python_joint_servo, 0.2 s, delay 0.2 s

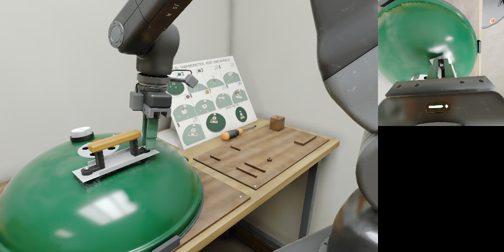R joints -30 33 94 11 49 -67, 474 199 154, -1 15 -99, -100 -1 1, 14. Torso joints 439. Camera -78 359 410, 84 -40 -36, -44 -90 -2
arm.servo_j([-0.521, 0.574, 1.645, 0.184, 0.859, -1.177])
arm.gripper.move(0.014)
torso.move(0.439)

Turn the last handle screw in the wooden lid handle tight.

arm.servo_j([-0.517, 0.636, 1.539, 0.170, 1.030, -2.000])
